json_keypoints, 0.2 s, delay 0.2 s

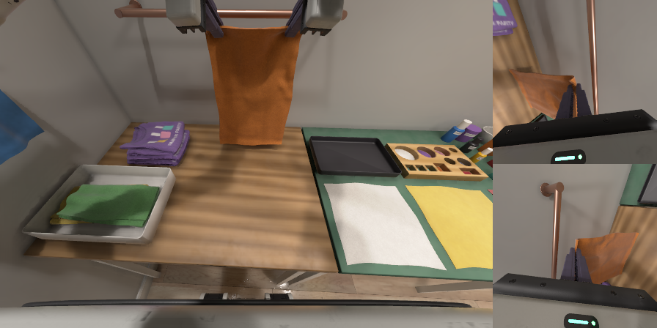R 640 -105 1186, 81 10 -58, -58 3 -81, 3. L 647 70 1186, 79 -18 -58, 59 -3 81, 8. Base. Head 0 50. Camera 147 0 1279, 64 0 -77, 0 -100 0
{"right": {"points": [542.8, -116.8, 1255.6, 646.6, -105.5, 1195.4, 633.3, -104.9, 1176.9]}, "left": {"points": [551.7, 91.5, 1256.3, 655.1, 69.8, 1197.7, 638.4, 70.6, 1174.8]}, "base": [0.0, 0.0, 0.000], "head": [0.001, 0.872]}

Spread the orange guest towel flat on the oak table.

{"right": {"points": [551.8, -116.7, 1241.3, 655.0, -105.3, 1180.3, 643.4, -104.8, 1164.0]}, "left": {"points": [561.1, 90.8, 1241.3, 664.1, 69.0, 1182.2, 648.3, 69.8, 1160.5]}}
